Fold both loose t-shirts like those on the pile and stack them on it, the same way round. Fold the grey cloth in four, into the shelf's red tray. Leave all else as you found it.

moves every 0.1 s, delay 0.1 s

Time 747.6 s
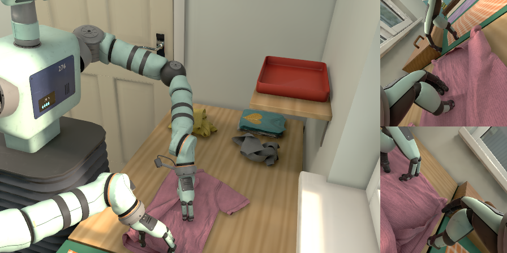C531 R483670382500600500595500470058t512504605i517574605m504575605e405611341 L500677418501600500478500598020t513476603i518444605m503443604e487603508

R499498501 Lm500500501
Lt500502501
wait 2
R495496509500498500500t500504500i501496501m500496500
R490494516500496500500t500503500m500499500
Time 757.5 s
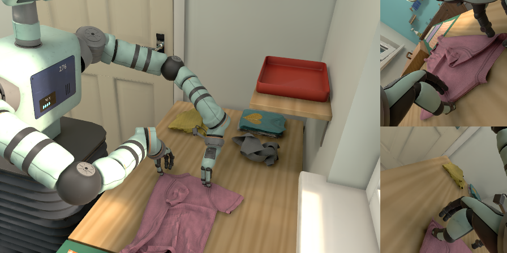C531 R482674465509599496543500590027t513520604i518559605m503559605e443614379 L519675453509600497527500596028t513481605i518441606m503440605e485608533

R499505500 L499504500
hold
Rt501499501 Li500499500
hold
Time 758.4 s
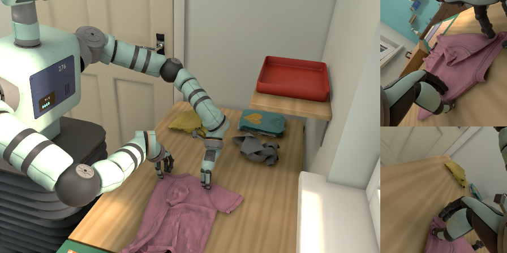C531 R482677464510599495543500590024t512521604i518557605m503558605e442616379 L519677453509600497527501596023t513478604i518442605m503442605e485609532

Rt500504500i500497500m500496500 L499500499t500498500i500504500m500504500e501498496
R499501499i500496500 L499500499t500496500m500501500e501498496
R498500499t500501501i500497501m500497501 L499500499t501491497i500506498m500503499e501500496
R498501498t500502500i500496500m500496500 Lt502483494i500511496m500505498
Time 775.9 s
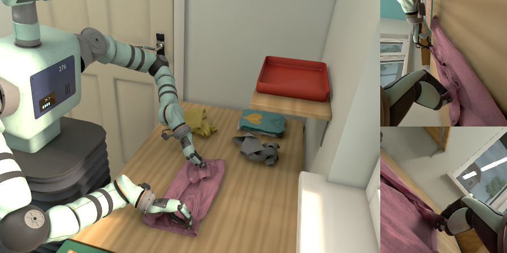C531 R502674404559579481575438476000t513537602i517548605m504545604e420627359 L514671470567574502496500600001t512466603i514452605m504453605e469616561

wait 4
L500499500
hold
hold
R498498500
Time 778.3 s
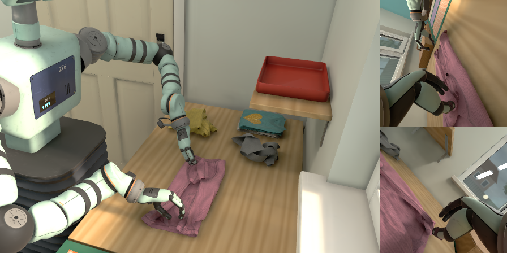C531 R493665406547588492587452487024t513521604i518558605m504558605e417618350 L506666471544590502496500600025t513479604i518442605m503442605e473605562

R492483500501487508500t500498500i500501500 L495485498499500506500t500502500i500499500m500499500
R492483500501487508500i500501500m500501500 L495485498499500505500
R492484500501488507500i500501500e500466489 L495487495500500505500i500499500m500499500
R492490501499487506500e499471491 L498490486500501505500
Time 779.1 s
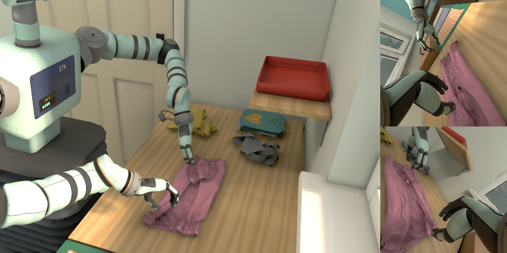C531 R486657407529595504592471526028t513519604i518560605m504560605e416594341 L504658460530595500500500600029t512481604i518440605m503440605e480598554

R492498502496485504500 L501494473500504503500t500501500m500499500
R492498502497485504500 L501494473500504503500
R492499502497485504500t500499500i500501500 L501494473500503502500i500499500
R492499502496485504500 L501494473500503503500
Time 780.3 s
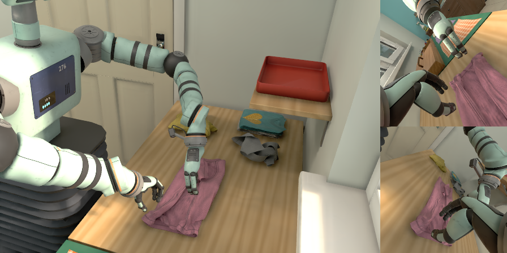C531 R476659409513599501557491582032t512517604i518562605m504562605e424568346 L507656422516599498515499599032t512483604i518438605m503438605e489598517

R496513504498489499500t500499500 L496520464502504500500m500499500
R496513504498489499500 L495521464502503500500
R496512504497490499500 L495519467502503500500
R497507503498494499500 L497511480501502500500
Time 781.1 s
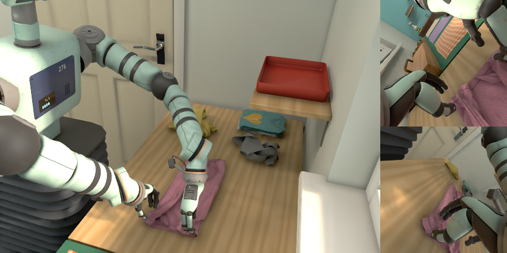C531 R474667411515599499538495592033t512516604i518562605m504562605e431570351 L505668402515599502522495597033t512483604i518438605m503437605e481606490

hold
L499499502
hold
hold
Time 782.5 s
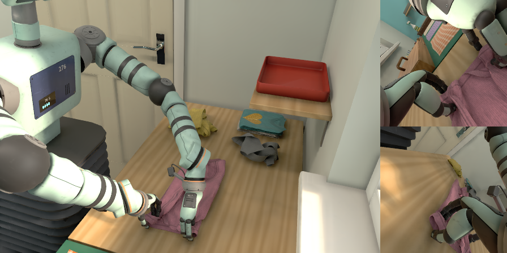C531 R476677411515599500538495592033t512516604i518562605m503562605e432579351 L504677403515599502522495597033t512483604i518438605m503437605e479611489

Ri500501500
Rm500501500
Lt502501501i500499500
Rt500502500i500499500m500499500 Lt502499501i500501501m500502500
R499501501t501504500i500498500 Lt501496500i500502500
R499501502t500502500i500499500 L500501503t502490498i500507499m500504499
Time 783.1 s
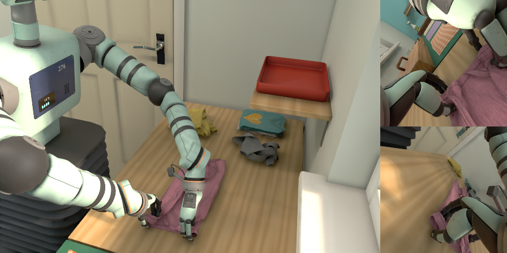C531 R476677411516599500538494592032t512517604i518562605m503562605e432580351 L504677403515599502522495597032t512483605i518438605m503438605e478612489

R500501502t500502500 Lt502483496i500511497m500506498
R500501502t501508499i500495500m500498500 L500501503t502481495i499513497m500507498
R499501502t501515496i500491498m500496499 L499500503t502485496m500506499
R499501502t502518495i500489498m500495499 L499500503t502490497i500506499m500505499
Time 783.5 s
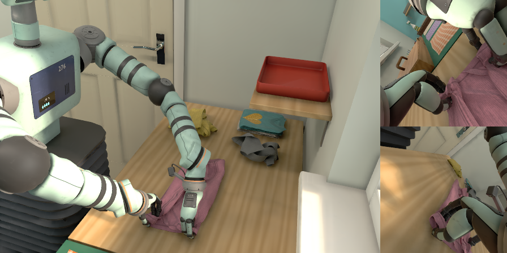C531 R476677412515599500538494592024t513522604i517559605m503559604e433580352 L505677404515599502522495597010t513469601i517449603m503444604e478612489

R499501502t501514495i500490497m500495499 L500499502i500505499m500504499
R499500502t501508498i500493499m500496500 L500499502t502493498i500506498m500504499
R499500502t500505499i500494499m500496500 L500499503t501493498i500507498m500504499
R500500502 Lt501492498m500504499
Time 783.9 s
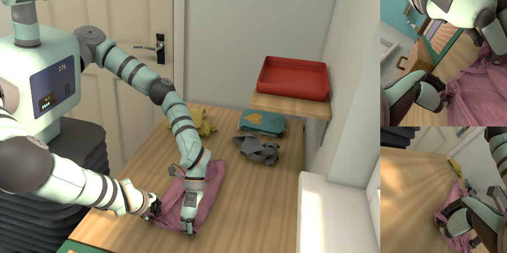C531 R476677413515599500538494592003t514536600i517550603m503553603e433580352 L505677404515599502522495597005t513466601i517449603m503447604e479612490

R500500502t500506499i500494499m500497500 L500499503i500508498m500504499
R500500502t500507498i500494498m500497500 L500499504t501492497m501504499
R500500502i500493498m500497500 Lt501491497i499509497m501505499
R500501502t501509497i500492498m500496500 L499500503i499509497
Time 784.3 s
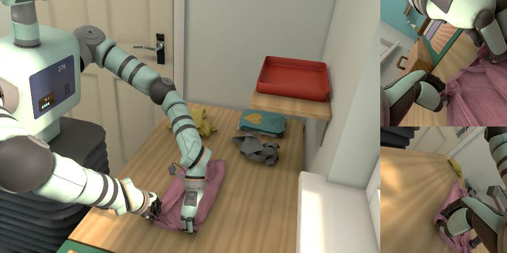C531 R476677413515599500538494592001t514536601i518549604m503551603e433580352 L505677405515599502522495597004t513466601i518450604m504449604e479612491

R500501503 L500500503
L500499503t501490497i500510497m500505499
Rt500511496i499492497m501496499
Ri499491497 L500500502
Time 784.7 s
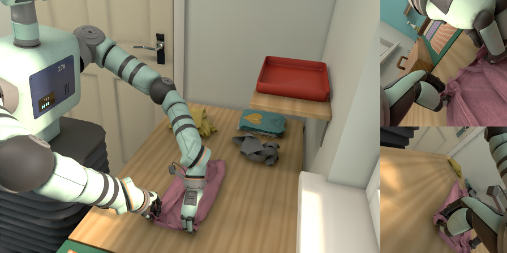C531 R477677414515599500538494592001t514535602i518548604m503549604e434580353 L505677405515599502522495597003t513465602i518450604m504450604e479612492

Lt501489496i499511497m500506498
R499500502 L500499502
R500496503m500496498 L501495504i499512496
R501491504t501512495 L501491505t501488495
R501488505i499490496 L501487505t501490496i500510496e506491504
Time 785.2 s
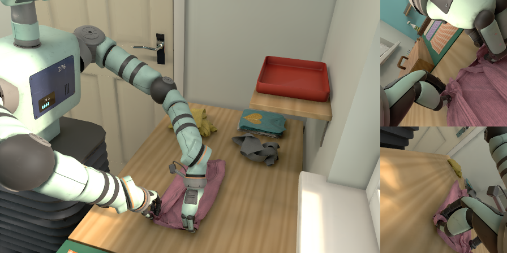C531 R477676415515599500538495592000t514536602i518549605m504548604e434580353 L506676406515599502522495597002t513466602i518451605m504452605e480612492

R500487505 L500486505t500495499i500506498m500502499
R500486505m500496499 L500486505t500497500i500505499
R500488505 L500487504t500497499
R500492503 L500492503t500496499
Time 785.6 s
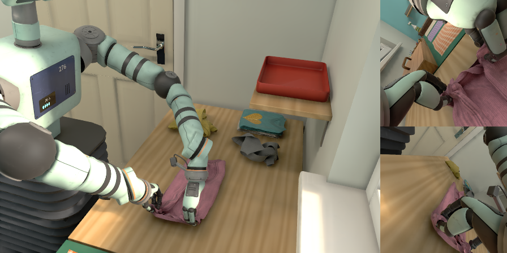C531 R477671416515599499538495592000t514536602i517549605m504548604e435575354 L506671408515599502522495597003t513467603i518451605m504452604e483608495

Lt500495498i499506498m500502500
Rm500496498 L499498501
Li499505498
Lm500502499
R500499501
hold
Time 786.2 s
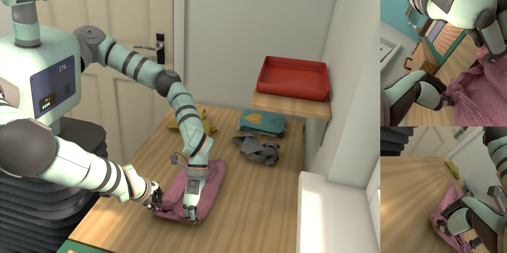C531 R477670417515599499538495592000t514536602i517549605m503548604e435573354 L506670408515599502522495597003t513467603i517452605m504453605e483607496

Re499504498
hold
Re496506495
Re495509495
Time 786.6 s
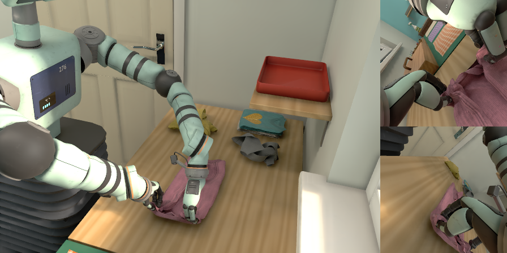C531 R478670417515599499538495592000t514536602i517549605m503548604e434575354 L506670408515599502522495597002t513467603i517452605m504453605e483607496

Re494512494
Re491518491
Re486525488
Re483530488
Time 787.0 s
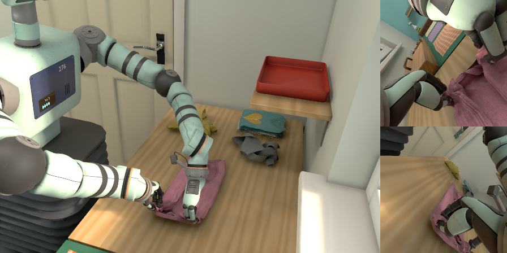C531 R478670417515599499538495592000t514536602i517549605m503548604e430581350 L506670408515599502522495597002t513467603i517452605m504453605e483607496

Re481534489
R498498502e481537492
R500490505499500499500e489522497 L500490505498500500500
R502480509498500499500e502500502 L502479510496501500500
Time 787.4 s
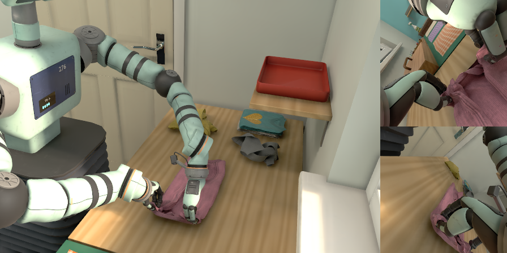C531 R478670417515599499538495592000t514536602i517549605m503548604e422595345 L506670408515599502522495597002t513467603i517452605m504453605e483607496

R504476513497500500500e510490505 L504475514495501500500
R505477516496500500500 L505477516495501500500t501494498i500506498
R505478517496500499500 L505478517495501500500i500505498
R505479519497500499500 L505479518495500500500
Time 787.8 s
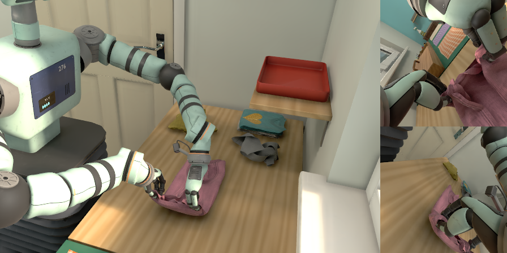C531 R480661421515599495538499592000t514536602i517549605m503548604e425593346 L508660413515599495523501597002t513467603i517452605m504453605e487604505

R507480520497500500500 L506481520495500500500t501493498i500506498m500502499
R507482522496500500500 L507482522495501500500t501491497i500507498m500503499
R508484524496500499500 L508484524495501500500t501493498i500506498m500502499
R508486525497500499500 L508486525495501500500t501491497i499507497m500503499
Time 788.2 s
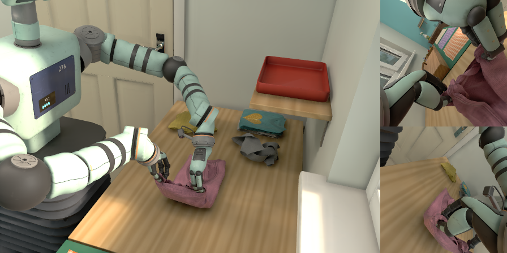C531 R483652430516598490538504592000t514536602i517549605m503548604e432588352 L511652421516598487524509597002t513467603i518452605m503453605e488602517

R508488525497500500500 L508488525495501500500
R509489526497500500500 L509491525495500500500t500494498i499506498m500502499
R509491527497500499500 L509492526495500500500t500495498i500505498
R509493526497500499500 L509493527495501500500
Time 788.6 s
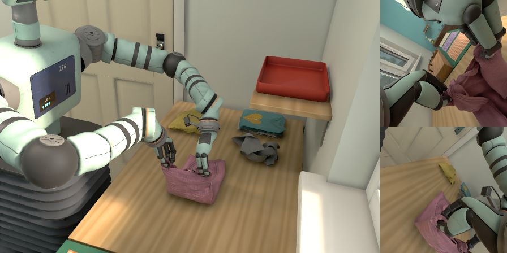C531 R487647441516597485538508592000t514536602i517549605m503548604e441585362 L515647432516597479524517596002t513467603i518452605m503453605e487603530

R509496526497500499500 L509496527495501500500
R509498527497500499500 L509498526495500500500
R509499526497500499500 L509500526495500500500e493506519
R509501526497499499500 L509502526495500500500i499505499
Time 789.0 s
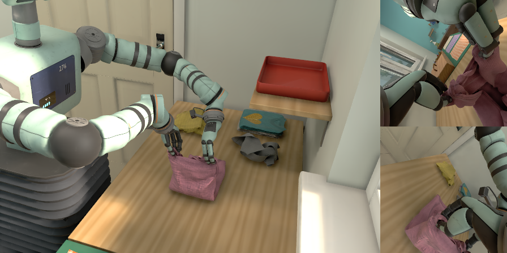C531 R491646453517596480538513592000t514536602i517549605m503548604e449584374 L520646444516595471525524594002t513467603i518452605m503453604e484605540

R509504525497499499500 L508504525495500500500
R508505524497500499500 L508505524495501500500
R507506523497500499500 L508507523495501500500
R507508522497500499500 L507509522495500500500
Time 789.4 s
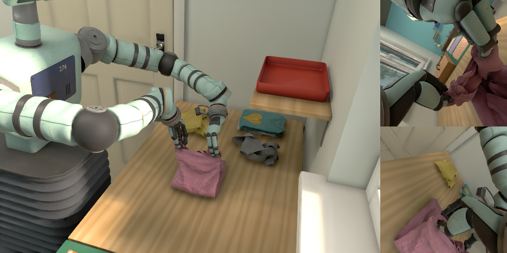C531 R496648464518595475538517591000t514536602i517549605m503548604e454585388 L524648455515592464526532591002t513467603i517452605m503453604e480609548

R507510521497500499500 L507511520495500500500
R506511519497499499500 L506512519496500500500
R505513517497499499500 L505513517496500500500
R505514516497500499500 L505515515495500500500
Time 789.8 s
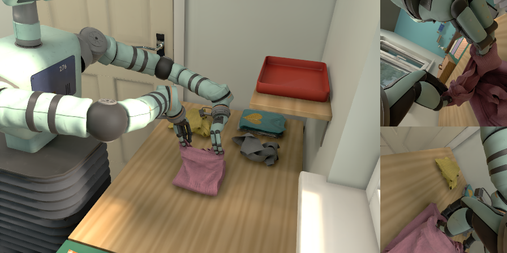C531 R499653474518594470537522590000t514536602i517549605m503548604e455588401 L528653465515589457526539588002t513467603i517452605m503453604e475615552

R504515514497500499500 L504516513495500500500
R503516512497499499500 L503516512495500500500
R503517509497499499500 L503517510495500500500
R502518507497500499500 L502518508496500500500
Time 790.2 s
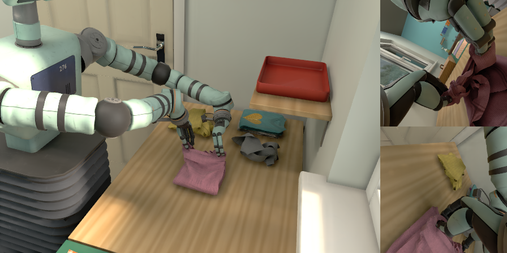C531 R502661481519592465537526589000t514536602i517549605m503548604e455593412 L530661471515585449526546585002t513467603i517452605m503453604e472621551

R500518505497500499500 L500519505496500500500e494518485
R500517503497499499500 L500518502495499500500e493520482
R499511501 L499511501e496513487
L499503500e500504494
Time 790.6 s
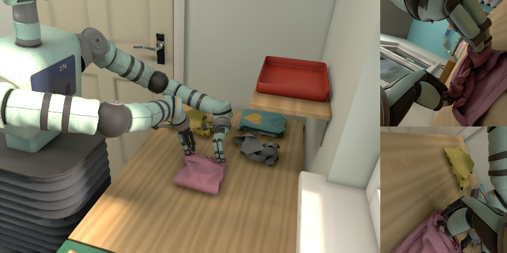C531 R503669483520590461536530588000t514536602i517549605m503548604e453598419 L531669474514581443526553581002t513467603i517452605m503453604e469629546

hold
L498498499500500500500
hold
hold
L499498500
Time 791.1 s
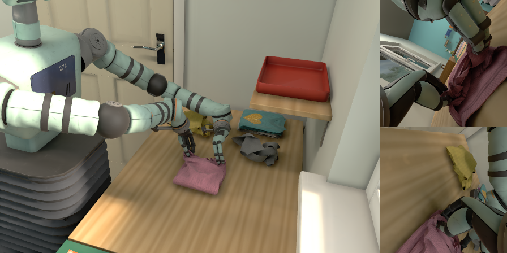C531 R503670483521590461536530588000t514536602i517549605m503548604e453599420 L531671474515580442526553581002t513467603i517452605m503453604e468630545

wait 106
R499498500501500499500t501509497i500492497m500497499 L499498501t501495499m500501500
R499498502503500498500t500508497m500498499 L500498503t500499500i500501499m500499500
R500499503504500498500t500504499i501495499m500499500 L500499504t500505501i500497500m500495501
R500499503504500498500t499496501i501500500m500502501 L501499504t500505501
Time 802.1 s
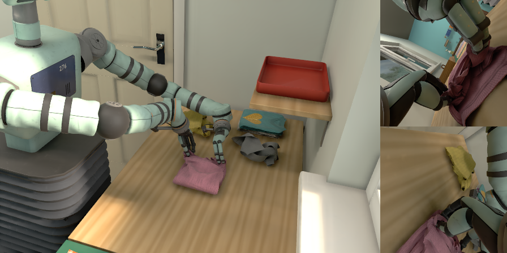C531 R503670484522590462537528589000t514535602i517549605m503548604e453599419 L531671475515580442526553581003t513468604i517452605m503453605e468630545

R500499505504500498500t499490502i501505501m500506501 L501499506t500508501i500494500m500494500e501503495
R500500507504500498500t499491502i500504501m500504501 L501500508t500504500i500497500m500498500e500503494
R501501508505500498500t499490501i500506500m500506500 L502501508t500505500i500496500m500496500e502500495
R501501508505500498500t500496500i500502500m500502500 L502500508t500502500m500498500e503499496
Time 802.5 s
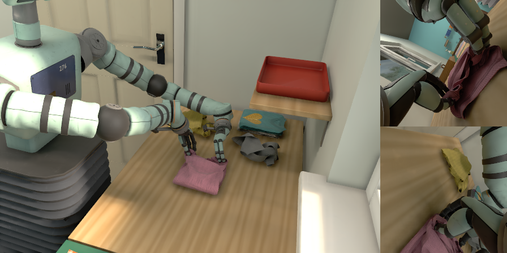C531 R504671487524592468537522590011t513528604i518552605m503552605e452600419 L532671478514580442526553581015t513474605i517447605m503447605e468631544

R500500508504500498500t500496500i500504500m500504500 L502500508t500503500i500497500m500497500e503500496
R500500509504500498500i500502500m500502500 L502500509m500498500e503500496
R501499509505500498500t500498500i500503500m500503500 L502499509t500502500i500498500m500498500e503499496
R502498509505500498500t500498500 L502498510t500502500i500498500m500498500e503499496
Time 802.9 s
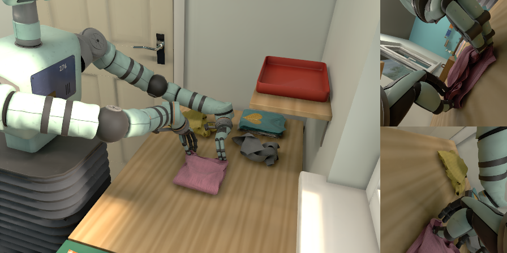C531 R505672491527593474538515591020t512523604i518556605m503556605e451603421 L534672482514580442526553581020t513477604i518444605m503444605e468631544

R501498510505500498500 L503497510e504498495
R500496509505500497500t500497500i500502500m500502500 L503495510t500503500i500498500m500498500e504497497
R498486505505502497500i500502500m500502500 L501486508503501500500i500498500m500498500e503494504
R495477501504503498500i500502500m500502500 L500476505505501500500t500503500i500498500m500498500
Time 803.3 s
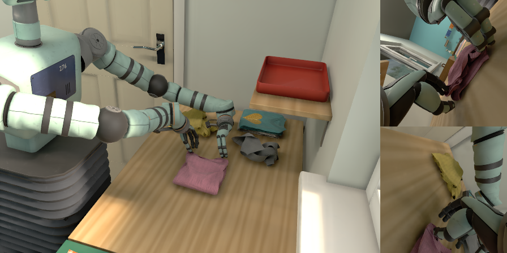C531 R506672496529594481538506592024t512521604i518558605m503558605e451604422 L536672486514580442525553581024t512479604i518442605m503442605e469630543

R493473499504503498500t500497500i500503500m500503500 L500473504506501500500i500498500m500498500
R493473499504504498500 L499472504506501500500t500503500i500497500m500497500
R493473500503504499500t500497500i500503500m500503500 L499472504505501500500i500497500m500497500
R492475497503504499500 L499475504505501501500t500502500
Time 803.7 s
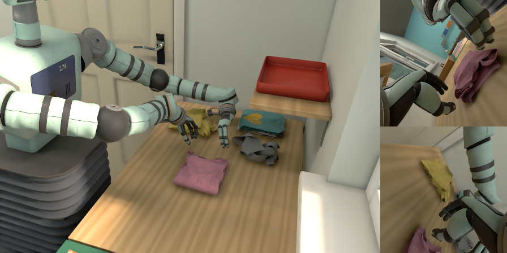C531 R504661496532594486543499590030t512518604i518561605m503561605e453599416 L536661489513585449527546585029t512482604i518440605m503440605e470626549

R489482482504505500500 L497483502504501501500t500502500
R486489466504506501500 L494491501504501500500i500499500m500499500
R484493460504507501500 L493495500504501500500
R483494459504507502500 L493496500503500500500i500499500m500499500
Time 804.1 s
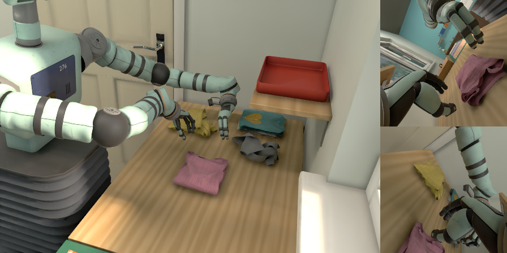C531 R500653489531594489550494586033t512517604i518562605m503562605e454597404 L535654491512589455528540587034t512484604i518437605m503437605e470622553

R483495460503507502500 L493496501503500500500
R483495460503507502500 L493495502503501500500t501501500i500499500
R483495460504507502500 L494495501503501500500
R483495459504507502500 L494496500503500500500m500499500
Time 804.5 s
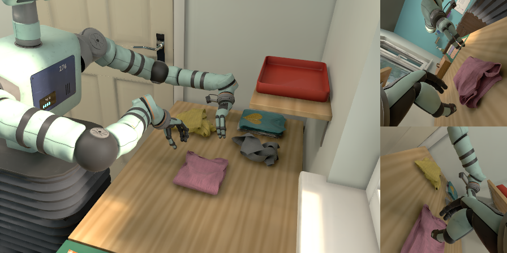C531 R493651471528596491559490580033t512517604i518563605m503563605e451599385 L533653491512591460528536589035t512484604i518437605m503436605e469621556

R484495459503507502500 L493496500504500500500t500501500
R483495459503507502500e481496463 L493495501504501500500i500499500
R483494459504507502500 L494495501503501500500
R484494460504507502500 L494496501503500500500t500501500
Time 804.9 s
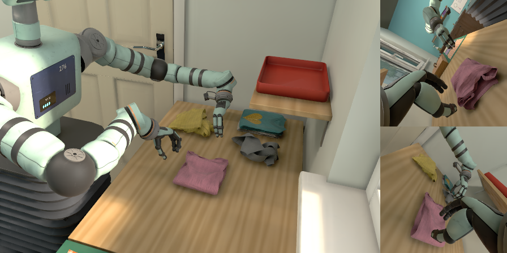C531 R486649454525597495568487572033t512517604i518563605m503563605e443599367 L530652492511593465529531591037t513485604i518436605m503436605e469619558

R484495460503507502500 L493496501504500500500
R483495459503508502500 L493496501504501500500t500501500m500499500
R483495460504507502500 L494495501503501500500
R484495460504507502500 L494495501503500500500t500501500i500499500
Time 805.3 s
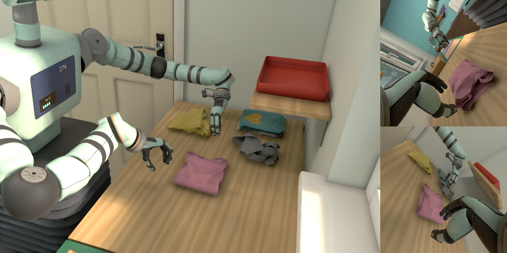C531 R479647436522598498576484563033t512517604i518563605m503563605e430597351 L528651493511595470529526592038t513486604i518435605m503435605e468617560

R484494460503507501500e463486473 L493496501503500500500
R485494463503507501500e465484477 L494496501503500500500
R490497478 L496497501
R496499493
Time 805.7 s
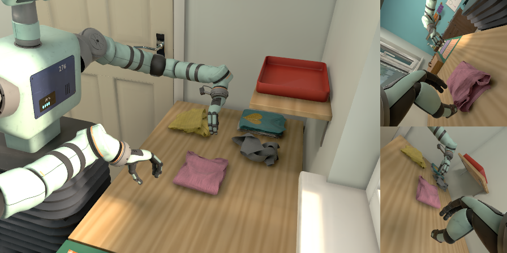C531 R473645419520598502582482554033t512517604i518563605m503563605e414592339 L526650493511596474529521593039t513487604i518435605m503435605e468616562

hold
hold
hold
hold
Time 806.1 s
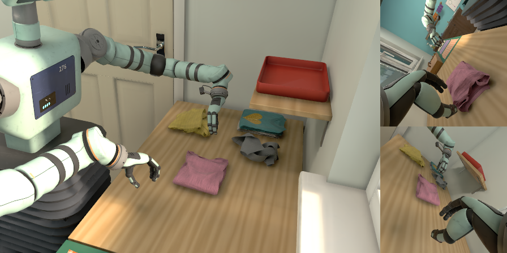C531 R472645417520598502583483553033t512517604i518563605m503563605e412591338 L526650494511596475529521593039t513487604i518434605m503435605e468616562

L498497499
R499499501 L498497498
hold
hold
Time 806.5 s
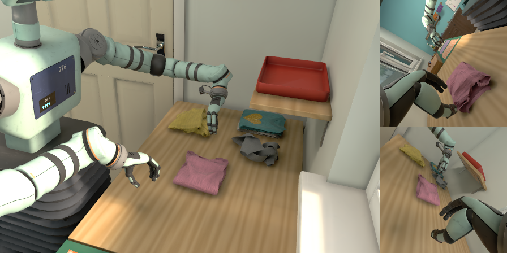C531 R472645417520598502583483553033t512517604i518563605m503563605e412591338 L525649493511596475529521593039t513487604i518434605m503435605e468616562

hold
L494509492502501503500t500502500i500499500m500498500
L491519484504502506500t500503500i500497500m500497500
L491522482504502506500
L490522482504501506500t500502500
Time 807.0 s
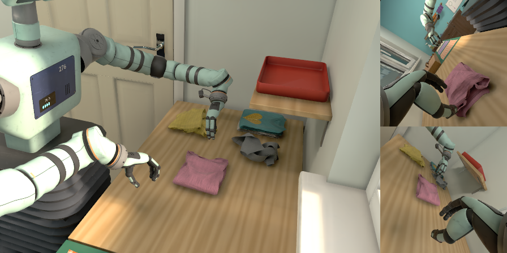C531 R472645417520598501583483553033t512517604i518563605m503563605e412591338 L523654490506597477530520593042t513488604i518434605m503433605e469617559

L490522482504501506500t500502500i500498500m500498500
L491521483503501506500
L493519489502501504500
L497516496
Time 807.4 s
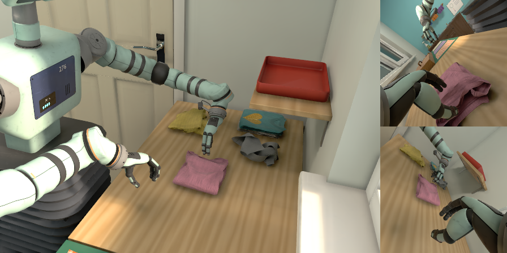C531 R472645417519598501583483553033t512517604i518563605m503563605e412591338 L519665482496598483530518594047t512490604i518431605m503431605e471621552

L498515498
L498514499
L499511499
L499507500
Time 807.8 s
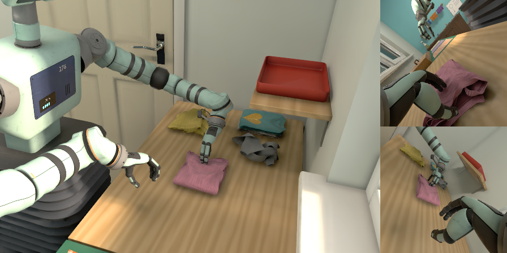C531 R472645417520598502583483553033t512517604i518563605m503563605e412591338 L519673480494598483530518594047t512491604i518431605m503431605e471625549

L499505500
L499504500
L499502499
Lm501500500
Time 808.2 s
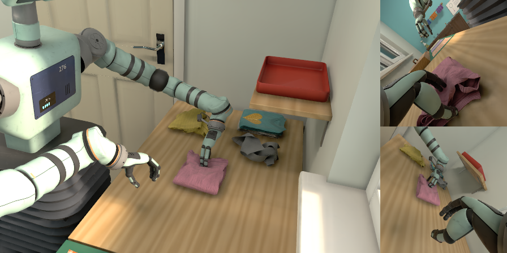C531 R472645417520598502583483553033t512517604i518563605m503563605e412591338 L519676480494598483530518594047t512490604i518431605m503431605e470626548

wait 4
Lm500499500
hold
hold
hold
Lt500498500i500501500m500501500
L498500498t500495500i500503500
L498500497t501488499i500508499m500504499
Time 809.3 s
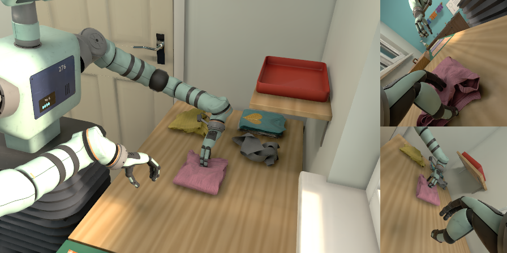C531 R472645417520598502583483553033t512517604i518563605m503563605e412591338 L519676480495598484530517594048t513491604i518431605m504430605e471626547

L498500498t501481497i500512499m500506499
L498500498t501481496i499513498m500507499
L498499498t501485496i499511498m500507499
L498499498t501490498i500509499m500507500
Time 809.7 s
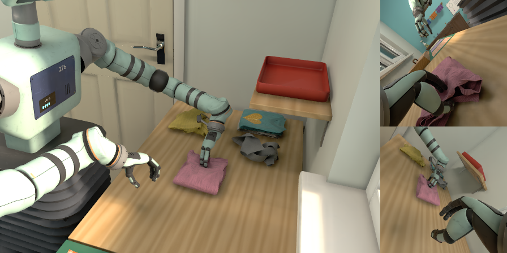C531 R472645417519598502583483553033t512517604i518563605m503563605e412591338 L518676479495598483530518594023t513475602i518441604m504436604e471627547

L498499498t500493499i500507499m500507500
L499499498t500495499i500505499
L499499498t500495499i500505499m500506499
L498499498t500494499i500505499m500505499
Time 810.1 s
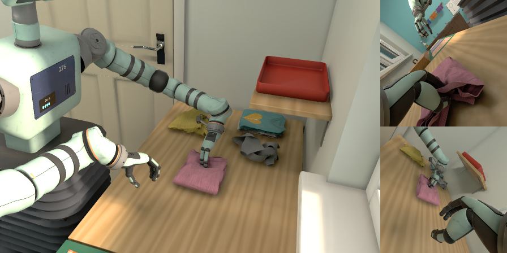C531 R472645417520598502583483553033t512517604i518563605m503563605e412591338 L518676478495598483530518594006t514465600i517450603m504444604e471627547

L498500498
L498500498t500494498i500506498m500504500
L498499498t501493498i500507498m500504500
L498499497
